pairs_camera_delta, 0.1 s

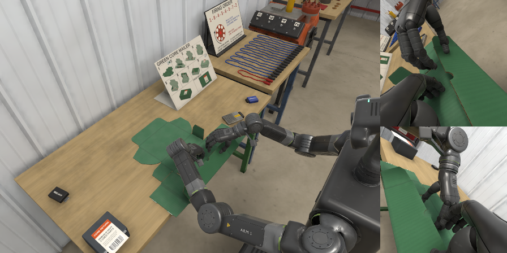R 118 112 1205, -34 69 64, -94 -17 -31, 44, tips 16 17 125, 21 76 126, 4 76 125, -12 77 122, -27 79 109. L 25 172 1211, -1 69 73, -62 56 -54, 81, tips 15 2 124, 21 -95 126, 4 -93 125, -12 -95 122, -28 -95 107. Base. Camera 1796, 0 -71 -71

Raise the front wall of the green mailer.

R: position x=+16 y=-12 z=-17 rotation rx=+0.5 ry=-1.1 rz=+0.0 grip=+7 thumb thumb_x=-7 thumb_y=-2 thumb_z=-1 index index_x=+0 index_y=+9 index_z=+0 middle middle_x=+0 middle_y=+9 middle_z=+0 ring ring_x=+0 ring_y=+9 ring_z=+0 little little_x=+0 little_y=+9 little_z=+0 | L: position x=+2 y=+19 z=+12 rotation rx=-1.5 ry=+0.6 rz=-0.2 grip=-2 thumb thumb_x=+2 thumb_y=-5 thumb_z=+1 index index_x=+0 index_y=+1 index_z=+0 middle middle_x=+2 middle_y=-9 middle_z=+1 ring ring_x=+0 ring_y=+0 ring_z=+0 little little_x=+0 little_y=-1 little_z=-1 | base forward=+0 left=+0 turn_left=+0.0
